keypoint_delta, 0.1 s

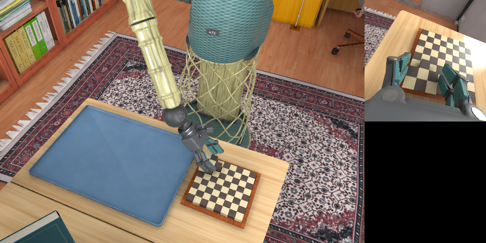R 133 985 710, 61 74 -27, -40 -1 -92, 75. Camera 1057, 1 74 67, 100 -2 0

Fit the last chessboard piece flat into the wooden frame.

R500505501497500491504500508
